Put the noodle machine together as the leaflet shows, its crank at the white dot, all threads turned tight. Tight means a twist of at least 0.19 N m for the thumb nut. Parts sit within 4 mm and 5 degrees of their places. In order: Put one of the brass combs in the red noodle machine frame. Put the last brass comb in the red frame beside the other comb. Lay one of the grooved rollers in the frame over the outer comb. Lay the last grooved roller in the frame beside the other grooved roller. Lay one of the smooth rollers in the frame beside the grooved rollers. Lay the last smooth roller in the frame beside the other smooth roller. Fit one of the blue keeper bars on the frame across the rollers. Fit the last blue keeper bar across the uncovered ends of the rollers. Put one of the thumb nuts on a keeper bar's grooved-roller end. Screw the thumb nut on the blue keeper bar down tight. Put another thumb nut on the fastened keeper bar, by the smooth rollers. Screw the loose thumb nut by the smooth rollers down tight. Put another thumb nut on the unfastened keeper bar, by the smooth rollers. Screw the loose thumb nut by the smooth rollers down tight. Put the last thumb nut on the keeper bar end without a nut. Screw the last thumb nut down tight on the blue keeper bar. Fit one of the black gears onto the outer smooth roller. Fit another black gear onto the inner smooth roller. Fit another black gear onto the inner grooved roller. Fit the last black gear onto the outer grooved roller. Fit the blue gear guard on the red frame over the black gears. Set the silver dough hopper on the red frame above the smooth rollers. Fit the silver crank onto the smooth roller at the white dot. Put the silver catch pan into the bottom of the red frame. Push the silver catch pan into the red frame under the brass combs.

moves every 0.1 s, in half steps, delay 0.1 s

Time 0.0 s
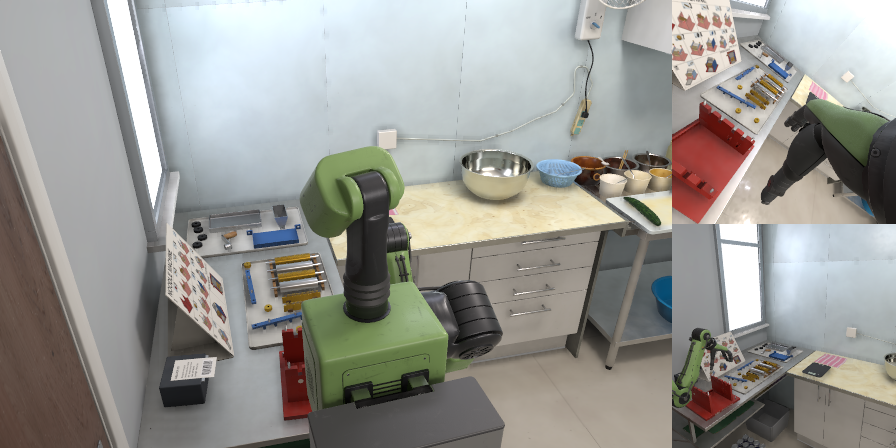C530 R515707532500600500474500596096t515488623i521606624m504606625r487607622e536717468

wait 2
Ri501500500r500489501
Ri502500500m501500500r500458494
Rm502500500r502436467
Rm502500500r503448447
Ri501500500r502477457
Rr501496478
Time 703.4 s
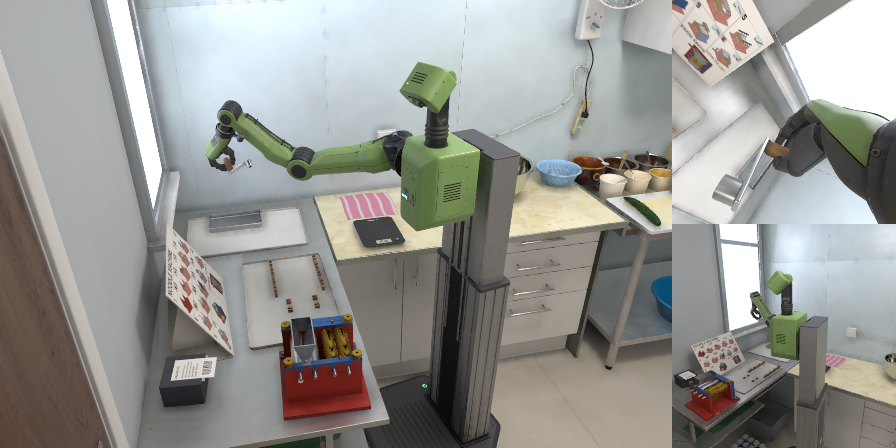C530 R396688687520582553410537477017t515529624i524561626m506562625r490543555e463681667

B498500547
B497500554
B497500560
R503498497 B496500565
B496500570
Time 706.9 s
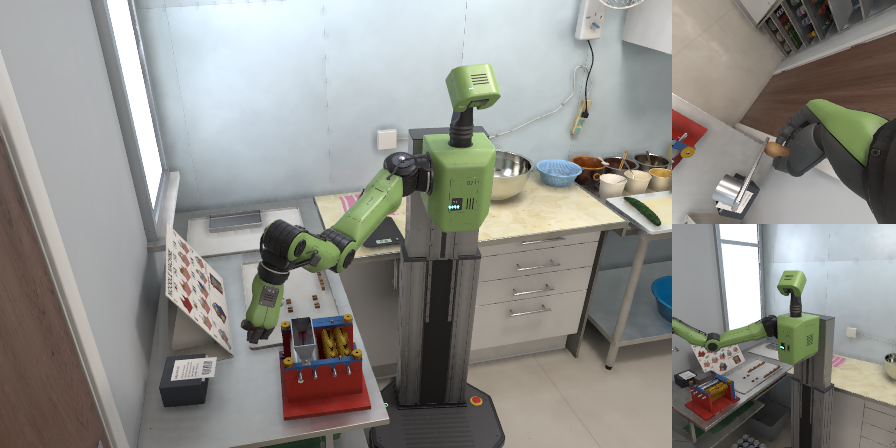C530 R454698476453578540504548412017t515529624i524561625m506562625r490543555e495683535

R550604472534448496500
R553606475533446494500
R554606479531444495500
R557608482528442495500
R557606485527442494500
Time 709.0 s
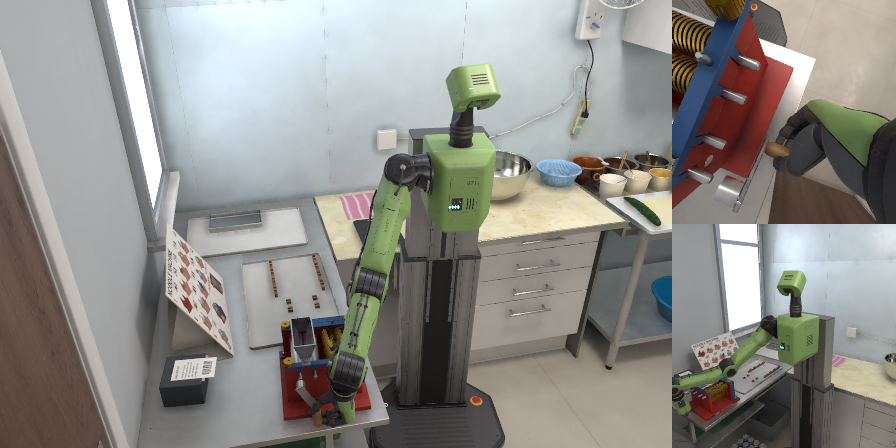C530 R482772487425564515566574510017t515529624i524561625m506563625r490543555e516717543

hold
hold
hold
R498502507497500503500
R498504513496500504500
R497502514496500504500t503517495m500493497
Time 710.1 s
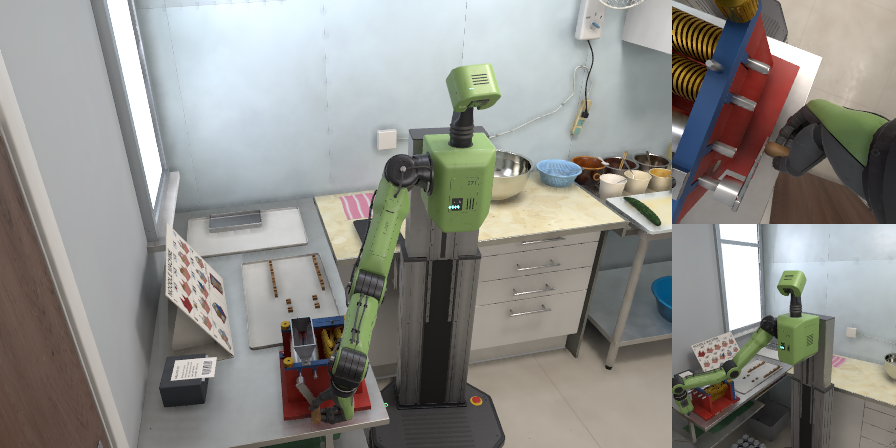C530 R481772490422562513563577507017t515529624i524561625m506562625r490543555e514723549

R500500508
hold
hold
hold
hold
hold
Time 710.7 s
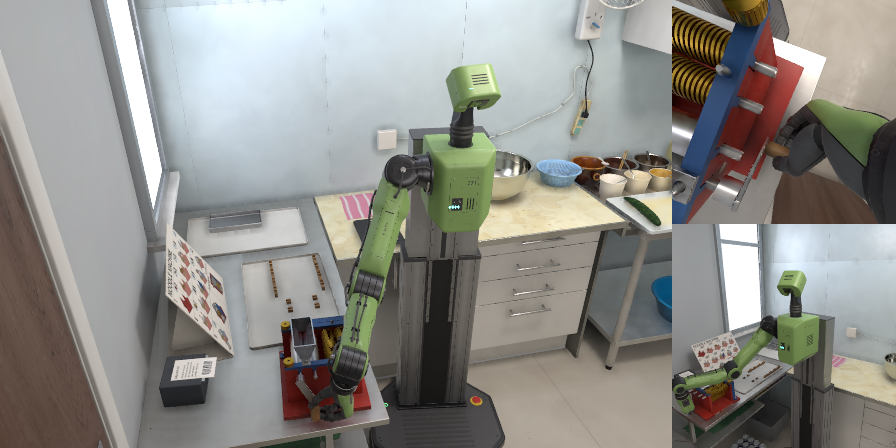C530 R481772491422561513562578507017t515529624i524561625m506562625r490543555e514723550

hold
R501500499
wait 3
R498500507
R498500513500500503500
R497500517
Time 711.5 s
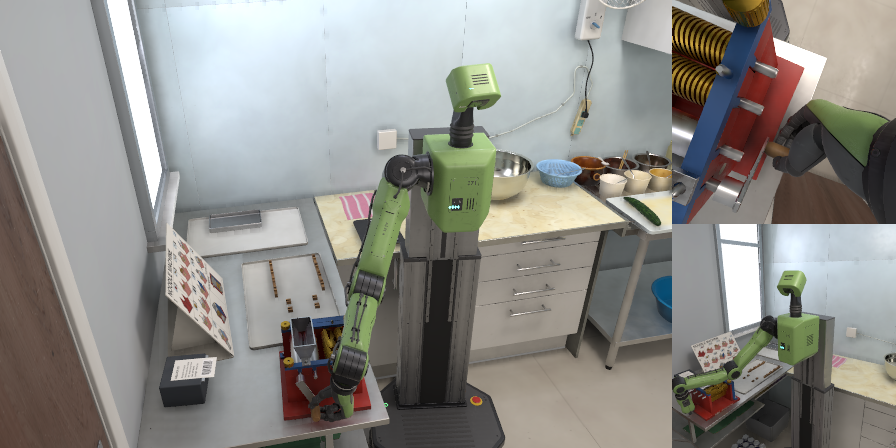C530 R481773492422561513562578507017t515529624i524561625m506562625r490543555e514724551

R497500514500500503500
R497500508
Ri499491497
hold
hold
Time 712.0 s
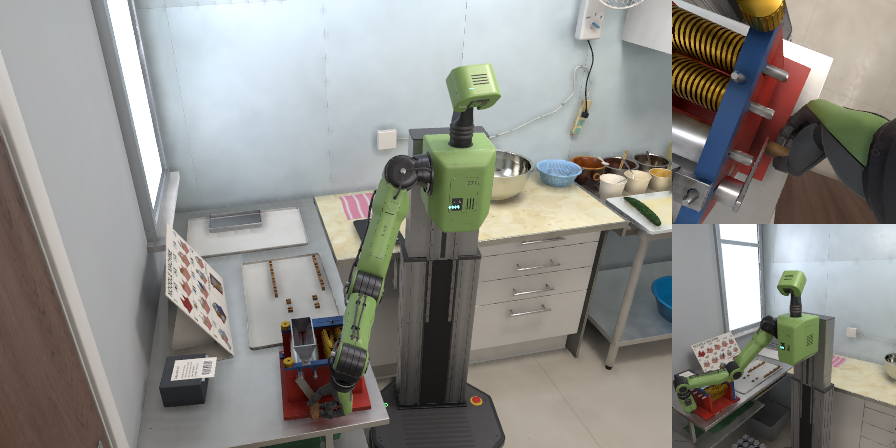C530 R480773494421560513561579507017t515529624i524561625m506562625r490543555e513726553

R492502500t502515496i498492498m500494498
R482506498t501513496i498493498m500495498
R477506496500500503500t501512497
R476504495t501510497i499493498
R476504495m499495498
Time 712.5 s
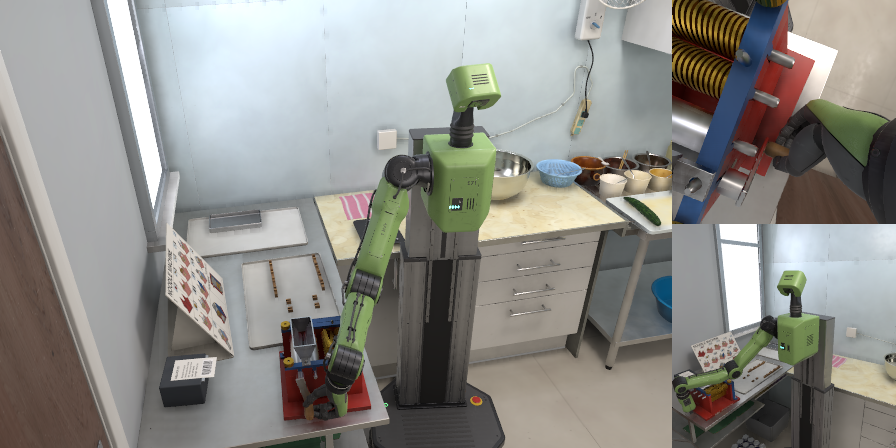C530 R476774494420559513560580507017t515530624i523561626m507563625r490543555e512724552

R479502495t501509498i500495498
R489502497t501506499i500499500m500498500r500500501
Rt500505499i500501501m500499500r500499502
R500504500i500500501
Ri500499500r500499502
Rt500503499r500500501
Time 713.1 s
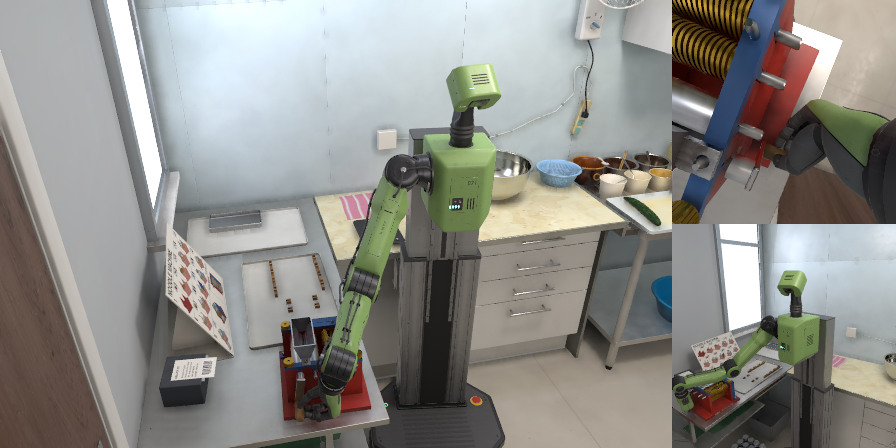C530 R473773493420558513559580507011t516533623i523556625m506560625r490542558e510723551

Rt500501500i500500499r500500499
Rt500499500i500502500m500501500
Rt500498500i500504500m500503500
Rt500497500i500505501m500504500
Rt500497500i500505500m500505500
R500502500t500492500i500510500m500508500r500499504
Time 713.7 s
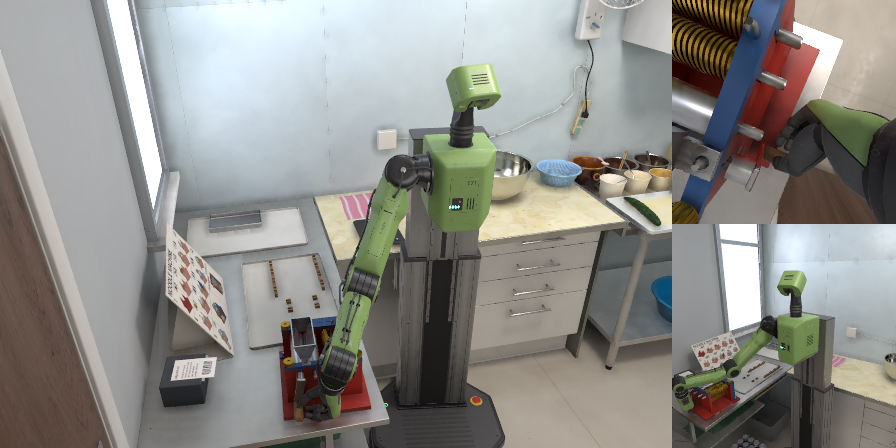C530 R473774493420558513560580508018t516529624i523560625m506563625r490542556e511723551

Rt500491500i500509500r500498506
Rt499491501m500505501r500498506
Rt499499501r500499505
R504498499t500502500i501502500r500500504
R514490498t500504500i501502501
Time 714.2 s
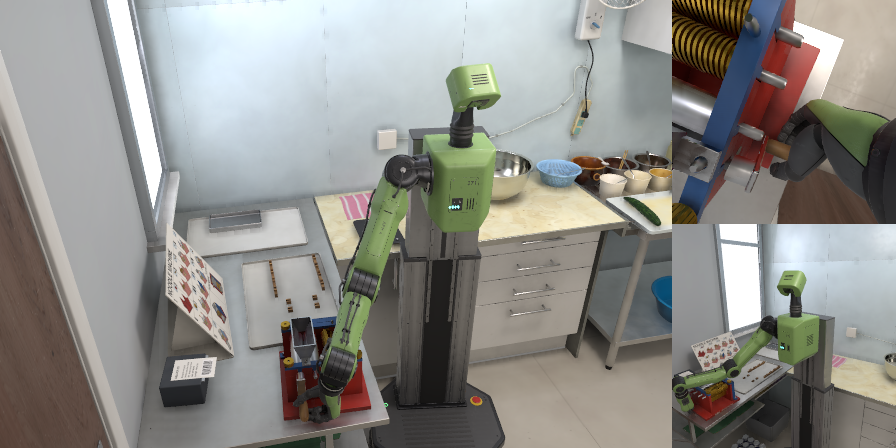C530 R473774493420558513560580508035t515520625i523569625m506571625r490540564e511723551

R526480495499500499500
R531476495
R531478495500500497500
R520486498
R506494500500500500500
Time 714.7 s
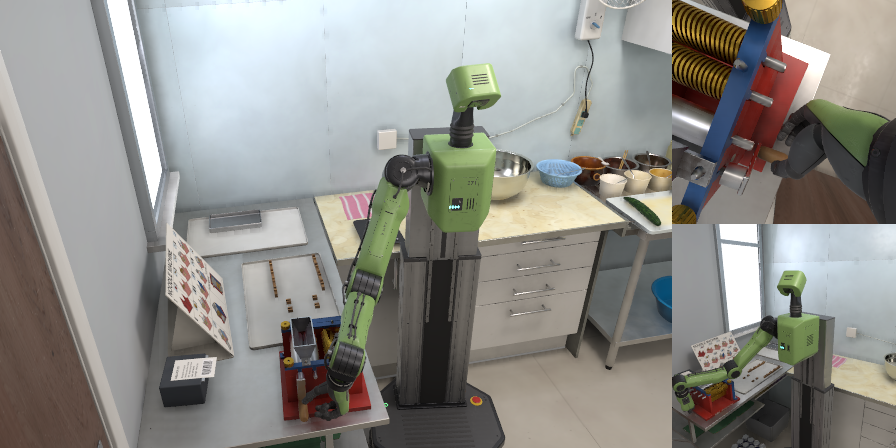C530 R480769492421560512561579507033t515523624i524571626m506571626r490540566e513724551

hold
hold
R502486496499510501500
R504472493497522500500
R500462492497534503500
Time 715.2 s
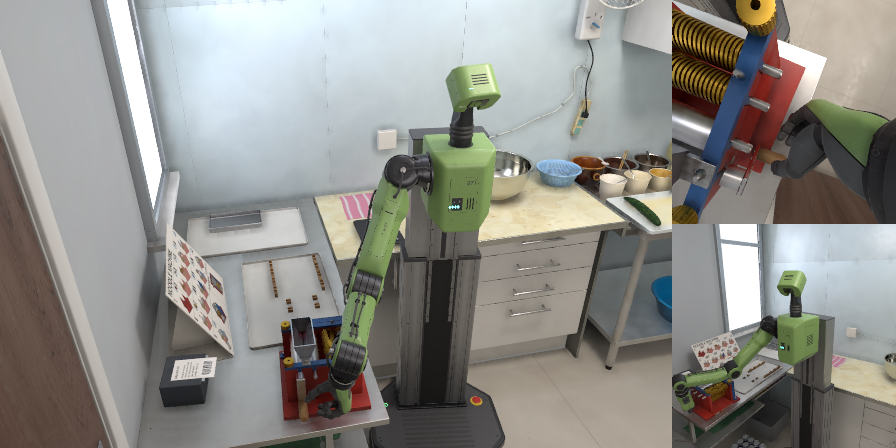C530 R480767492422560516561579503033t515523624i524571626m506571626r490540566e513722549

R490462495496540504500
R477476502496538507500
R471492508497530506500
R480500511498518504500
R490500512500506503500
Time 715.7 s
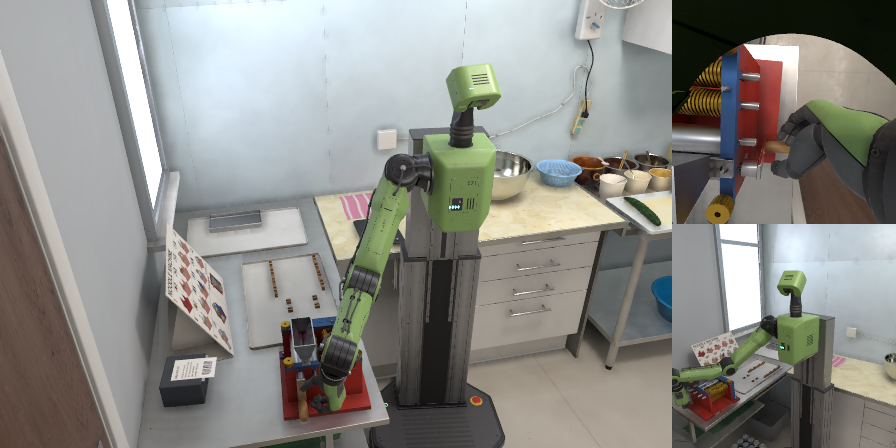C530 R476761493427558538555581482033t515523624i524571626m506571626r490540566e510717545

R498502515503500503500
R498500515
R498500510500500503500
hold
hold
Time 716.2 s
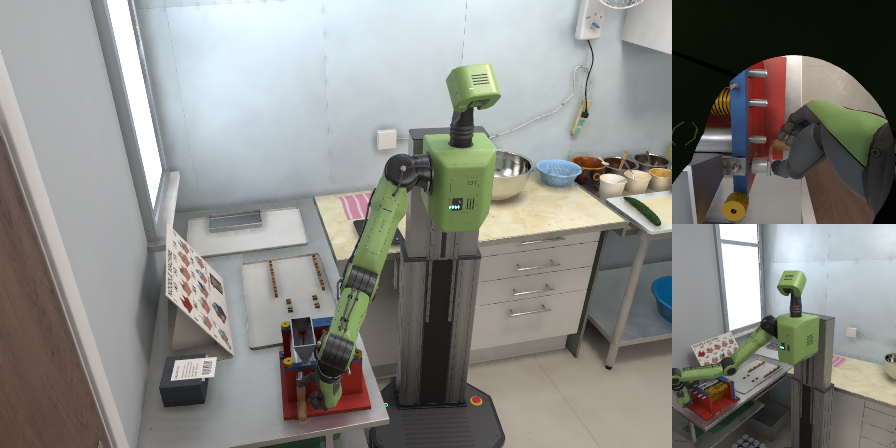C530 R475761496427556539553583482033t514523624i524571626m506571626r490540566e509719548

hold
R503500489500500497500t502499500
R505498479499500496500
R511492473496500496500
R515488478
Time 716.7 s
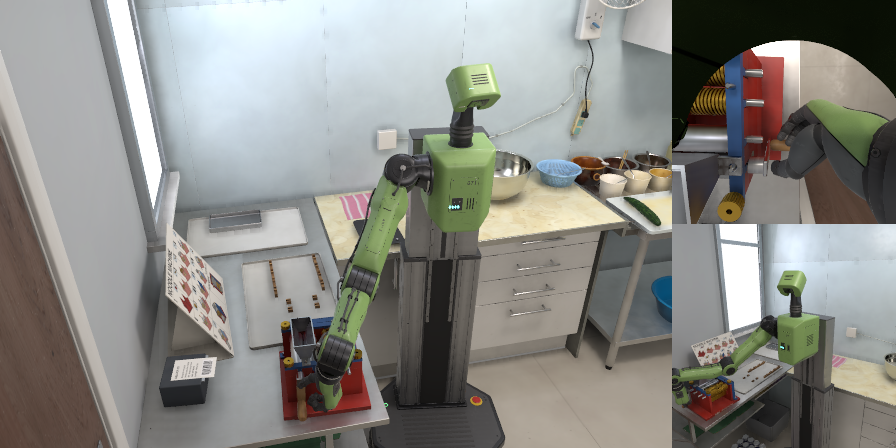C530 R476761493428557539555582482033t516523624i524571626m506571626r490540566e510716545

R518486484497500497500t499500500
R516486488
R510490493499500499500
hold
hold
